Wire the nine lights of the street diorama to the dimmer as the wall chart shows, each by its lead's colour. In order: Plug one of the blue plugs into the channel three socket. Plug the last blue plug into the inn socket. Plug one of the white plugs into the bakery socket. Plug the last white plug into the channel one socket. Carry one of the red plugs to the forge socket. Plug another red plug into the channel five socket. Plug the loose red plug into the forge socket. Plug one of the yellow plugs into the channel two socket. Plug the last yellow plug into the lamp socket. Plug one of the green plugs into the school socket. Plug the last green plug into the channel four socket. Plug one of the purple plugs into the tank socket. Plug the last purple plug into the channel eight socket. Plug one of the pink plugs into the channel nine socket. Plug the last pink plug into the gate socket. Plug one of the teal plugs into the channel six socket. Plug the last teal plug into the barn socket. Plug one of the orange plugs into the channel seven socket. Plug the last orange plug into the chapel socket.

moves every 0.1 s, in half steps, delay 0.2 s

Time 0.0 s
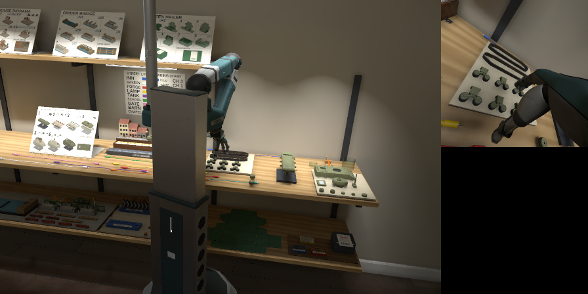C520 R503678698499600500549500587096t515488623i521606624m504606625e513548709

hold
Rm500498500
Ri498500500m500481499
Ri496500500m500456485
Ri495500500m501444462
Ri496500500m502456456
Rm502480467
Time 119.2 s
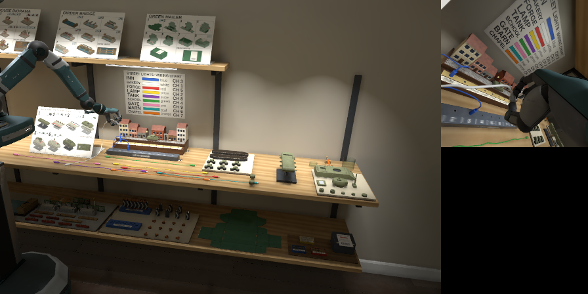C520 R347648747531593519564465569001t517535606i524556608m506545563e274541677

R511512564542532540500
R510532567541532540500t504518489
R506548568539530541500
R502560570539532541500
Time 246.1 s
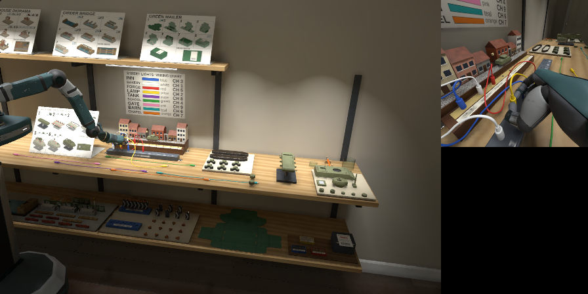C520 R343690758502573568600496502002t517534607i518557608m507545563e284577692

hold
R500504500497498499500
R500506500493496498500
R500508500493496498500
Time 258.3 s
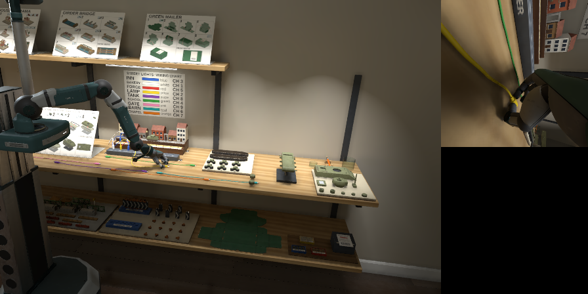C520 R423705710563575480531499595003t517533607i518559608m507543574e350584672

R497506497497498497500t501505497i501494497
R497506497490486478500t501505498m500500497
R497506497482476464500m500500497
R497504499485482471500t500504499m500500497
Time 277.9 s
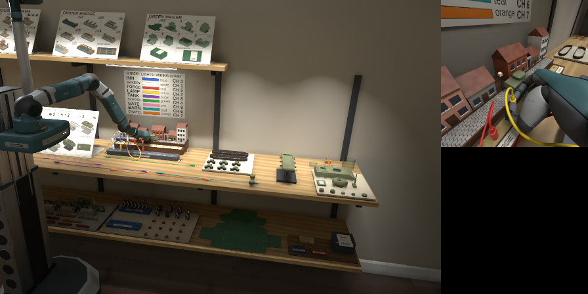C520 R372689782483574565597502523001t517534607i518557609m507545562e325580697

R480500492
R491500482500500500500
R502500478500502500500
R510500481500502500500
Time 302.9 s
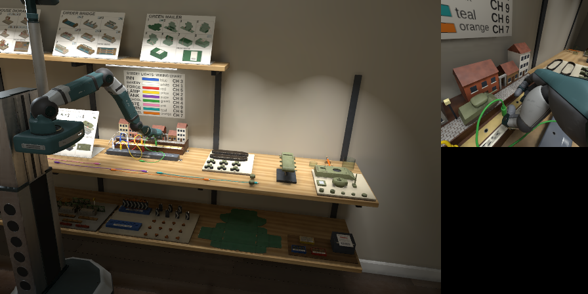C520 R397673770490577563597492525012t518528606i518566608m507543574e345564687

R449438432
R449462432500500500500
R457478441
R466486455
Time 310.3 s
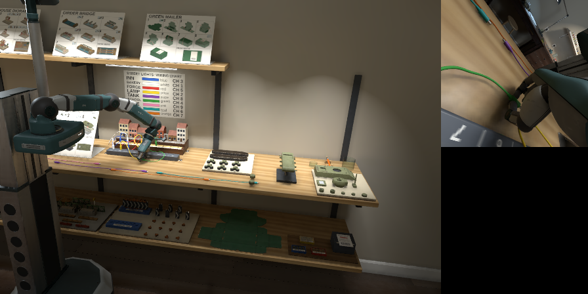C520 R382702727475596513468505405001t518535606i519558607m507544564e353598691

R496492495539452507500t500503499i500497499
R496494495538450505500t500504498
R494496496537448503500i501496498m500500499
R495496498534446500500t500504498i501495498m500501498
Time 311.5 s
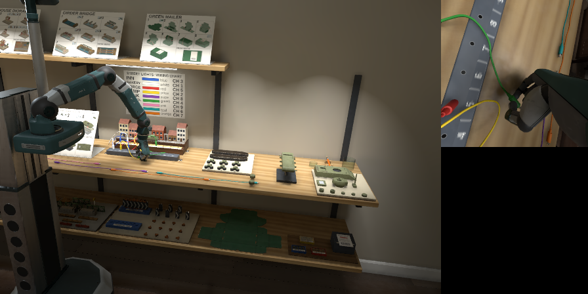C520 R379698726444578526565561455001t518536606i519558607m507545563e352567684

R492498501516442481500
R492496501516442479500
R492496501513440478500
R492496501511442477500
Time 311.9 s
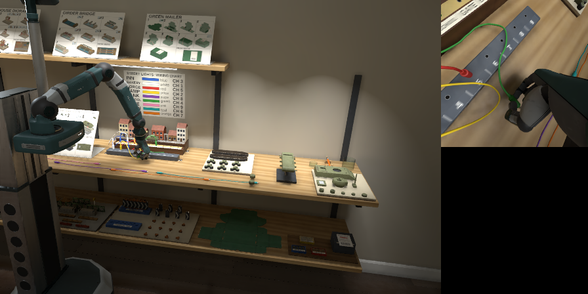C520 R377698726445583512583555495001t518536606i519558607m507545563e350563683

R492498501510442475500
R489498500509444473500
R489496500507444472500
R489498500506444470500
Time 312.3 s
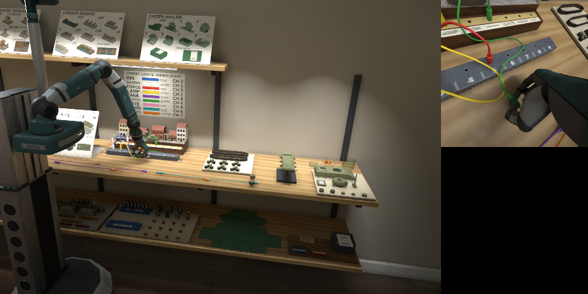C520 R376697725459591498584539537001t518536606i519558607m507545563e348560682

R487500500505444468500
R487500500503446467500
R489502498502448465500t501504499
R489504498501448463500t501503499i501496498
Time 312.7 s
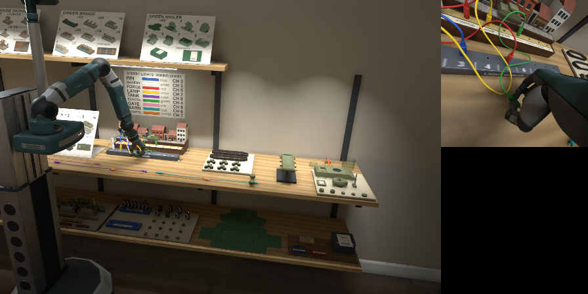C520 R375697725487599489566517574001t518536606i519558607m507545563e345558683

R489506498499450462500
R490510497499454464500t500501500i500498499m500499501
R498522494500466470500m500499502
R504532494498476477500m500499503
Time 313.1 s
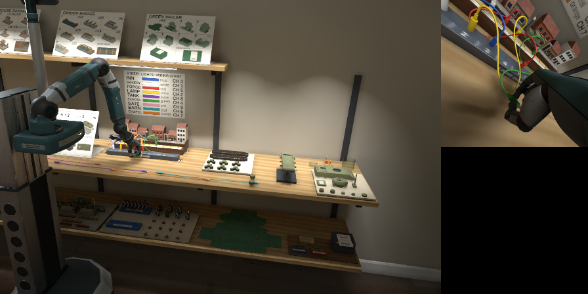C520 R374698724519598490537503593001t518535606i519558607m507545563e344560685

R509536495t500502499
R509532497500498496500
R506518498
R502506499
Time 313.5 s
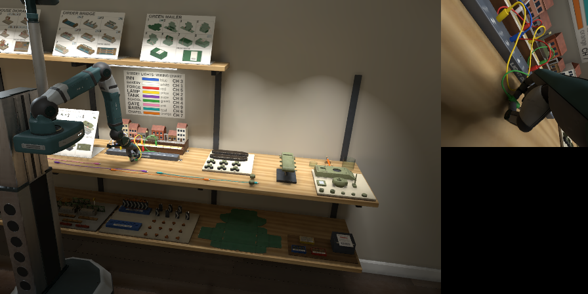C520 R375704723530595491527501596001t518535607i518558607m507544566e347567688

R502502499500492494500t500500501i500499500
R500502500496484484500t500499501i500501500
R499504498495476476500t500498501i500502500
R499504498495470470500
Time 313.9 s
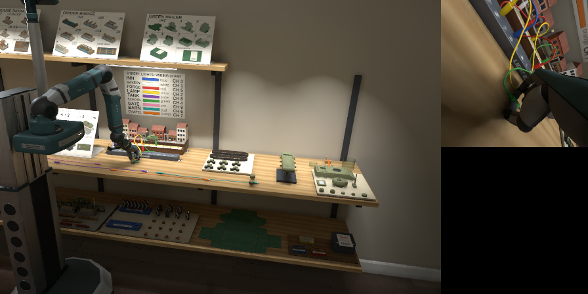C520 R376705724534594492524499597001t518535606i518558607m507544566e347568688

R499504498494468466500
R500506500494468466500
R500506500495474470500t500497501
R499506498496480478500t500499501m499499508
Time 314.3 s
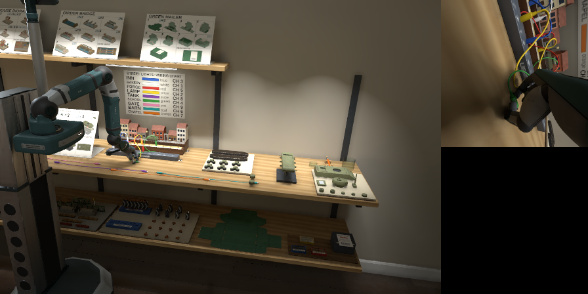C520 R377705724555584499502500600002t518535606i518560607m507544566e346571690

R499506498498490488500t500502500i500499500m500499506
R499506498499494492500t500504499i500498500m500500502
R501506497502486476500t500504499i500497500m500500497
R499506498504478460500t501504498i501496499
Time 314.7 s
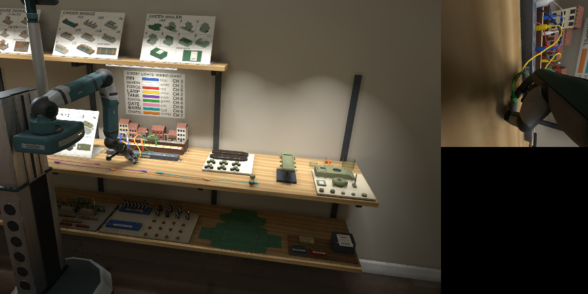C520 R377705724566575504491503600002t518534606i518560606m506543572e346574691

R499506498503484469500t501504498m500500497
Rm500500497
Rm500500497
Rm500500497
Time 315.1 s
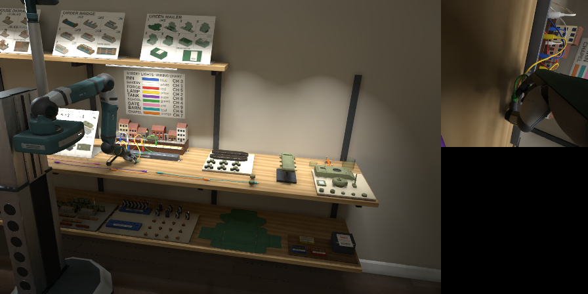C520 R377704724579560514480503598001t518535605i519559606m506543567e347580693

hold
hold
Rm500501498
R500500500500500500500
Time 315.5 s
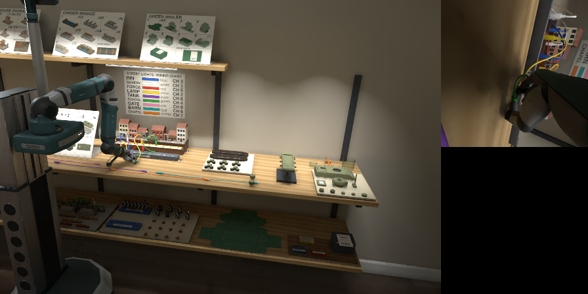C520 R377704724579560514480503598001t518535605i519559606m506543564e347580693

hold
hold
hold
hold
R500500500
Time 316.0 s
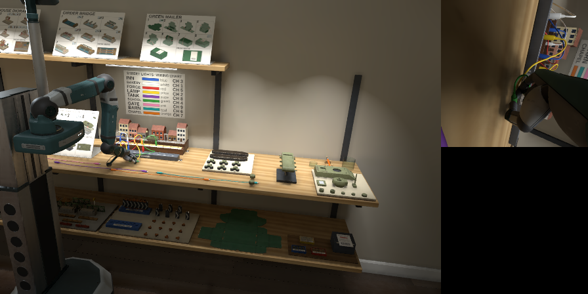C520 R377704724579560514480503598001t518535605i519559607m506544563e347580693

hold
hold
hold
Ri500496499m500501500
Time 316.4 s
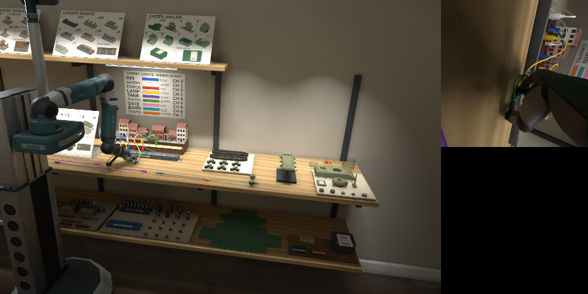C520 R377704724579560514480503598001t518535605i519559607m506544563e347580693

Rt500502499i500498499m500500503
Rt500499501i500501501m500499509
Rt500497501i500503501m500500508
R502502499t500501500i500500501m500500508
Rt500504499i500497499m500500503
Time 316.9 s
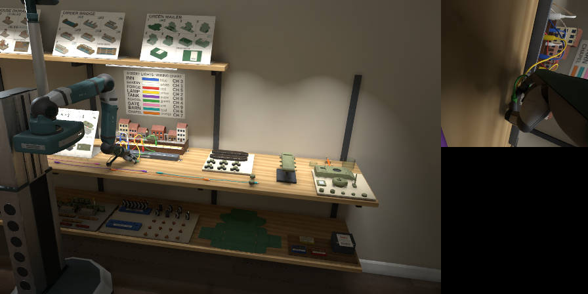C520 R377704724579560514480503598002t518534606i519560607m506544570e347580693

Rt501506498i501495499m500500497
Ri501495498m500500497
Rt501505498m500500497
Rm500500497
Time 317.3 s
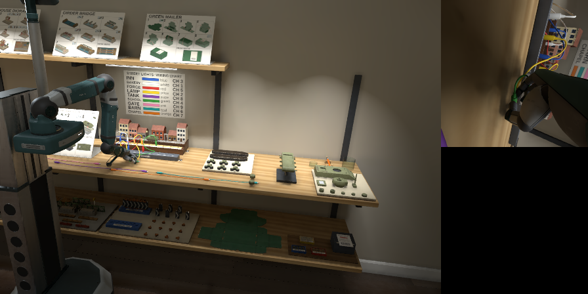C520 R377704725579560514480503598001t518536606i519559607m506544570e347580693

hold
Rt501507496i501494497m500500497
Rt501509495i501491496m500500497
R500498500m500500497
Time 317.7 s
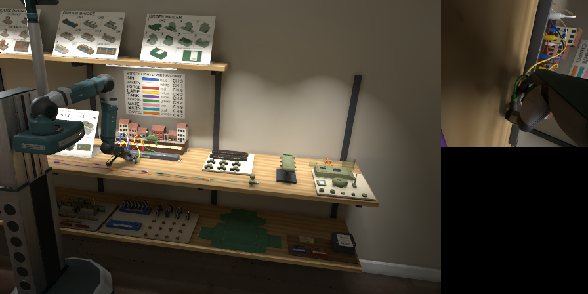C520 R377704724579560514480503598001t518536606i519559607m507544567e347580693

R500482500
R504464500501502502500m500501498
R508450499505508507500t501506497i501494497
R517444500512516515500t501504498i501496498
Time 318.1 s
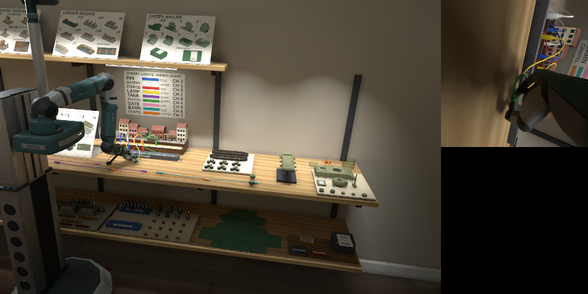C520 R378701725578561514481503598001t517536606i518559607m507544564e346576692

R528448500519526527500
R539456501527536537500
R542464499530540540500
R544466498530542540500
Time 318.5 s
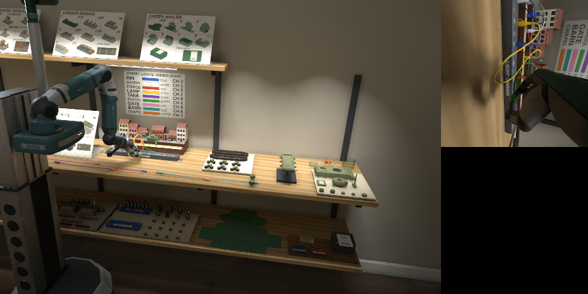C520 R382690725568573509499488599001t518536606i519559607m507545563e347565687

R544470497532542539500
R545472496534542539500
R547474495533542537500
R545476494533542537500
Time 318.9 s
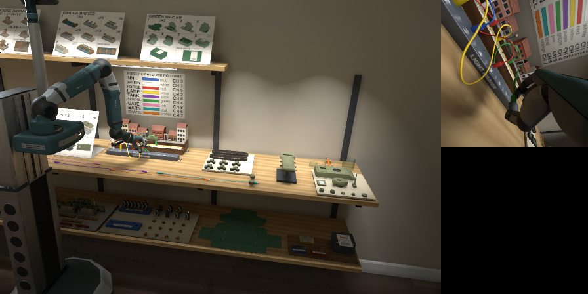C520 R391684724547588511535470589001t518536606i519559607m507545563e349558680

R543476490535542536500
R545476490537542535500
R545476490536542534500
R545478488536542534500
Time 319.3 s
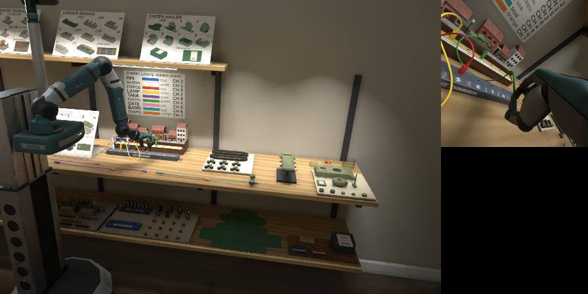C520 R400679724527593523569465564001t518536606i519559607m507545563e352555675

R544480486536542534500
R546480485538542533500t500505497
R543480484540542532500t500504498
R543480484537542531500t500505497
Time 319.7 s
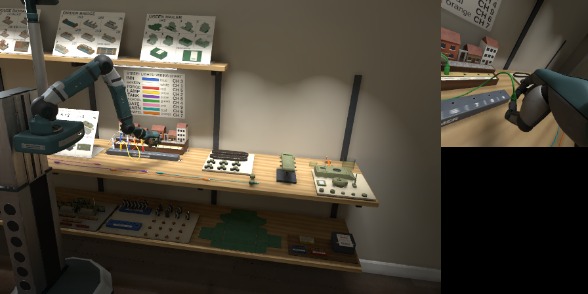C520 R408675722513589543592472529001t518536606i519559607m507545563e354553670

R539482485534538528500t501506497i501495498
R535484485530532523500t501505498
R527488488526526518500
R520490490520520514500t501504498i500496498
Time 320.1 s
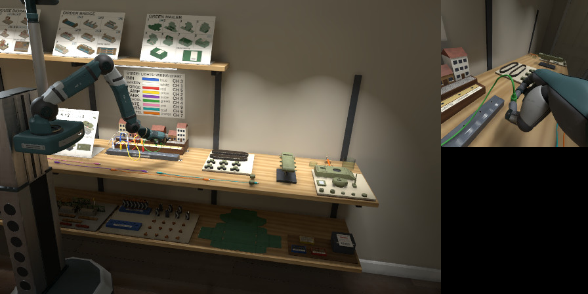C520 R417670720510577563599491495001t518536606i519559608m507545563e356553667

R511496494
R505498496503504501500
hold
hold
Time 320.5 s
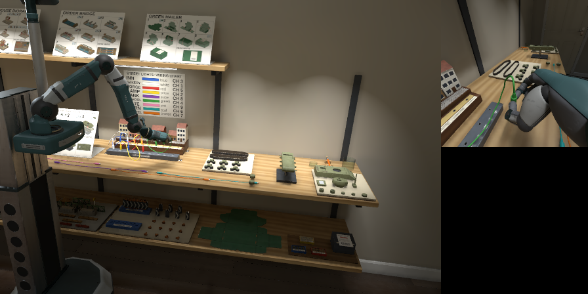C520 R419669719511573568599496488001t518535606i518559607m507545563e357553666

hold
hold
B497500500
B488500500
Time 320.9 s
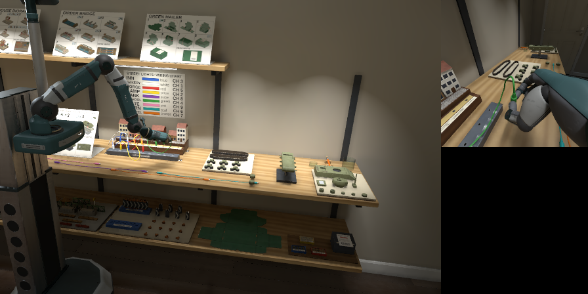C520 R419669719511573568599496487001t518535606i518559607m507545563e357553666

B474500500
B461500501
B451500501
B444500501
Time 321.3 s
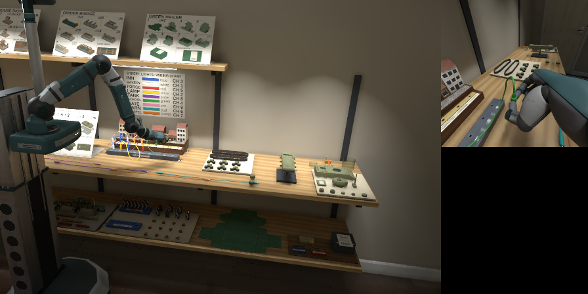C520 R410669720511573568599496488001t518535606i518559607m507545563e347553667

B438500501
B436500501
B438500500
B443500500
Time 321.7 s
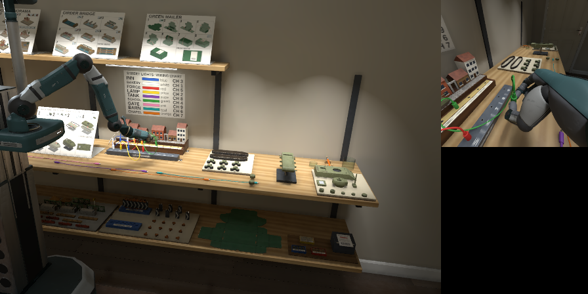C520 R384669724511573568599496488001t518535606i518559607m507545563e322553671

B451500500
B461500500
B474500500
B488500500
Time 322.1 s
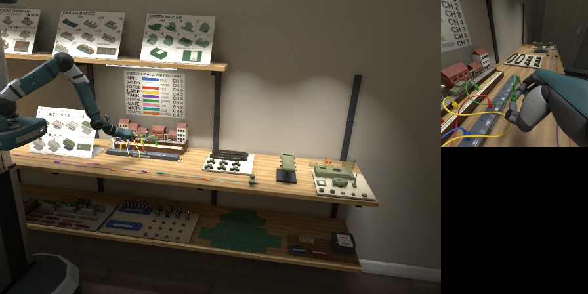C520 R363669727511573567599496488001t518535606i518559607m507545563e301553674

hold
hold
hold
R496498501500500500500
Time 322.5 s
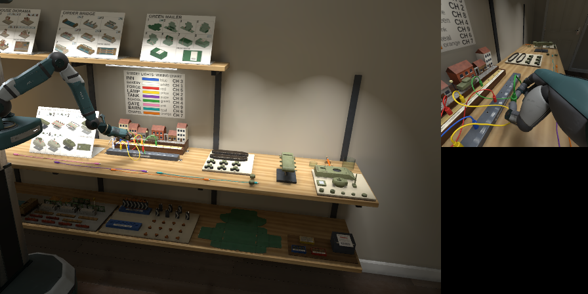C520 R360669728511573568599496488001t518535606i518559607m507545563e298553675

hold
hold
hold
hold
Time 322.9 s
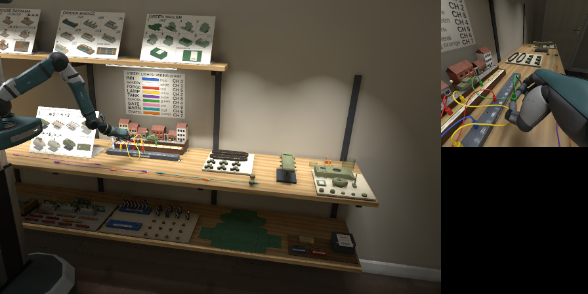C520 R360669728511573568599496488001t518535606i518559607m507545563e298553675

R506496517500498500500
R516492537500496500500
R525490555500494500500
R527490567500494500500
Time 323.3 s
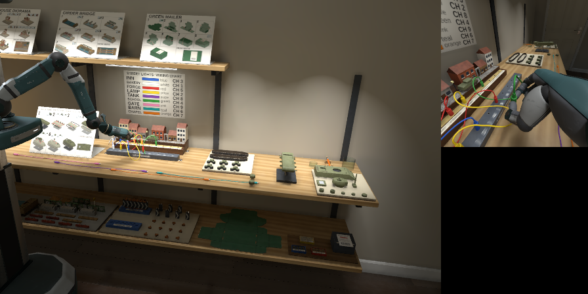C520 R362668733510573568599496490001t518535606i518559607m507545563e298553676

R529502579500492500500t500505497
R527522584500490500500t500506497i501495498
R518554566t500507496i501494497
R509578541500496500500t501508496i501493497
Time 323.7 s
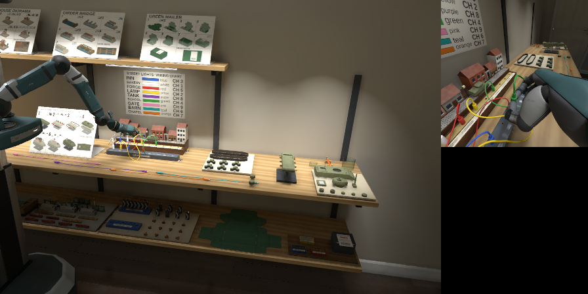C520 R367670748506573568600497495001t518536606i518559607m507545563e298560682

R504580522t501509495i501492496
R502568510501498497500t501510495
R499552503i502491495
R499536498t501509495i501492496
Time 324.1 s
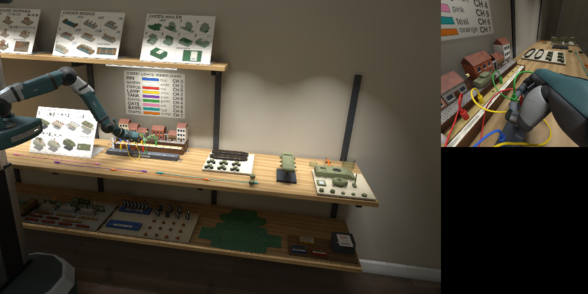C520 R368687755504573568600496498001t517536606i518559608m507545563e302575687

R499520498t501506497i501495498
Rt501505498i501496498
hold
hold
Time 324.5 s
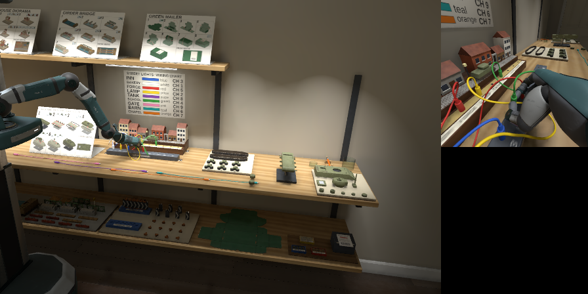C520 R368690755504573568600496498001t517536606i518559608m507545563e303580688

hold
hold
hold
hold
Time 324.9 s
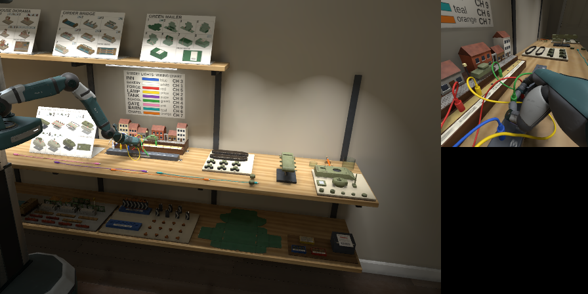C520 R368690754505573568600496498001t518536606i519559608m507545563e303579688

R499502498496498501500
R499504498492496501500
R500506500485492501500
R499508498483490500500
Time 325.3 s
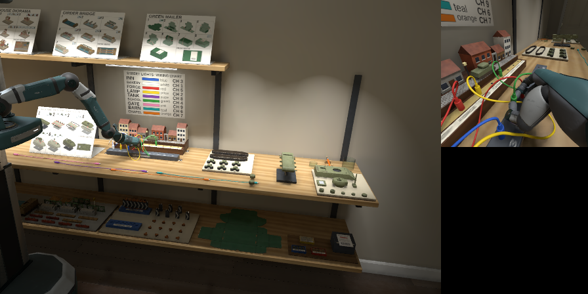C520 R368691754503575566600496499001t518536607i519559608m507545563e303579688

R497508499485490499500
R499506498489492500500
R500502500494496500500
hold
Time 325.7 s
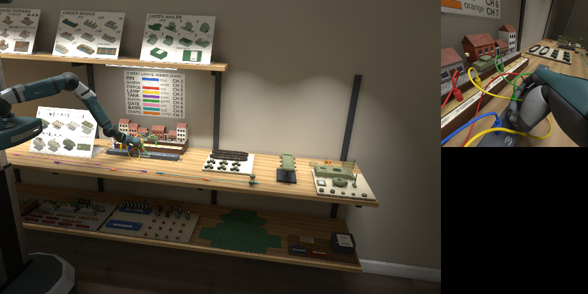C520 R368693754500581558600496506001t518536607i519559608m507545563e303579688

hold
R498504501
R498508501
R500510500
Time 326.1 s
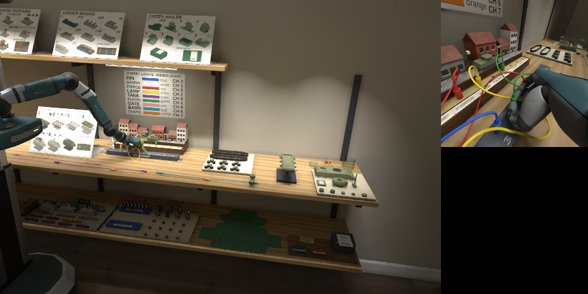C520 R368693754499582557600496507001t518536607i519559608m507545563e303579688

R500510500
hold
Rt501506497i501495498
Rt501507496i501494497
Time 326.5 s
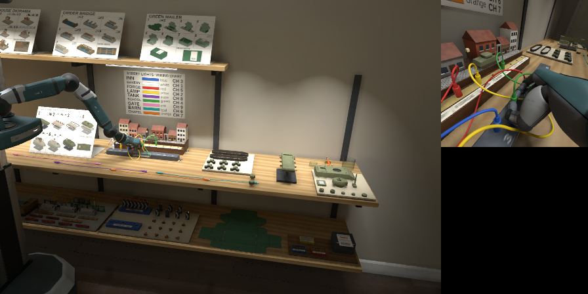C520 R368694754499582557600496507001t518536606i519559607m507545563e303580688

Rt501508496i501493497
Rt501510495i501491496
Rt502516491i503486492
Rt502518489i503484490
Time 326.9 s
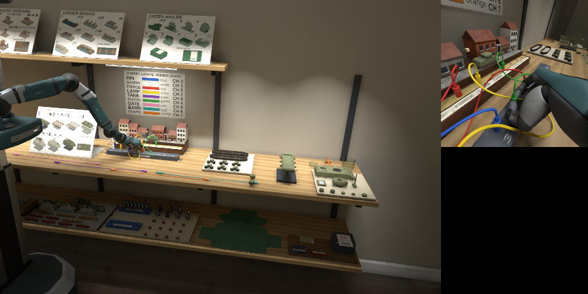C520 R368694754499582557600496506001t518536606i519559607m507545563e303580688

R497506499
R497508499
R500510500
R500512500
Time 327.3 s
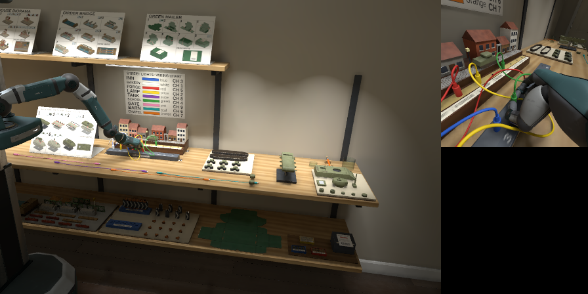C520 R368695754499582557600496506001t518536606i519559607m507545563e303581688

R500514500
R500516500
R498518501
R498518501
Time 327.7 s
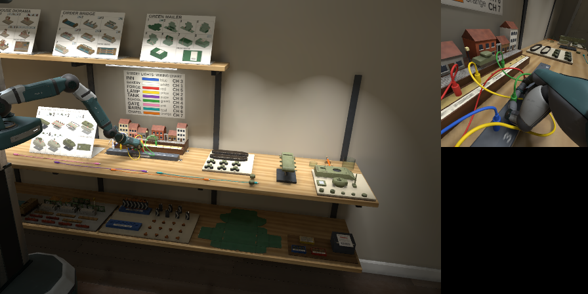C520 R368695753500582557600496506001t518536606i519559607m507545563e303581688

R498520501
R498522501
R499520503
R499520503
